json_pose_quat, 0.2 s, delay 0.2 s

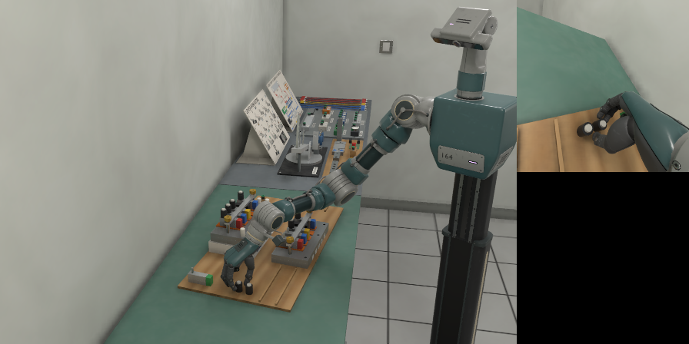R 590 -407 33, 0 -1 -100, 92 -39 0, 25, tips 15 26 124, 24 67 126, 6 66 125, -10 40 66, -21 39 59. Base. Camera 1581 572 959, -69 -62 -38, -67 74 -1
{"arm": {"position": [0.590, -0.407, 0.033], "rotation": [0.002, 0.835, 0.551, -0.002], "gripper": 0.025, "thumb": [0.015, 0.026, 0.124], "index": [0.024, 0.067, 0.126], "middle": [0.006, 0.066, 0.125], "ring": [-0.010, 0.040, 0.066], "little": [-0.021, 0.039, 0.059]}, "base": [0.000, 0.000, 0.000]}

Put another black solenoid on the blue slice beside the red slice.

{"arm": {"position": [0.590, -0.407, 0.034], "gripper": 0.014, "thumb": [0.015, 0.033, 0.124], "index": [0.024, 0.061, 0.125], "middle": [0.006, 0.061, 0.125], "ring": [-0.010, 0.040, 0.065]}}
